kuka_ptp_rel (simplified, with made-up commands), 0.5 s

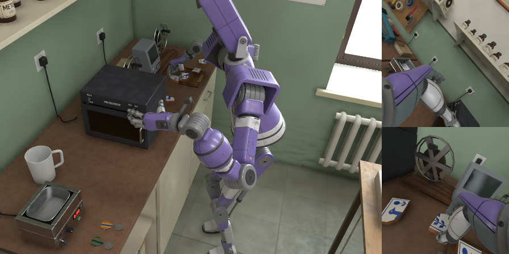R joints -41 38 55 119 65 -52 12, 240 -499 70, 9 17 -98, 91 -42 1, 30, tips 15 15 125, 15 76 125, 6 44 63, -10 42 57. L joints 31 48 29 125 88 -70 77, 436 256 421, 27 -95 -17, -95 -29 11, 96, tips 15 12 123, 21 -106 124, 4 -106 125, -13 -107 122. Torso joints 494. Base. Camera 470 1321 1205, -14 -76 -63, -99 15 4

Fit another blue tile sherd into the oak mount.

R: PTP_REL {A1 2.70, A2 -6.67, A3 2.56, A4 5.29, A5 -15.85, A6 -7.61, A7 21.23}
R: GRIP(15.4)
R: SET_ring({ring_x 0.0, ring_y 1.3, ring_z -1.2})
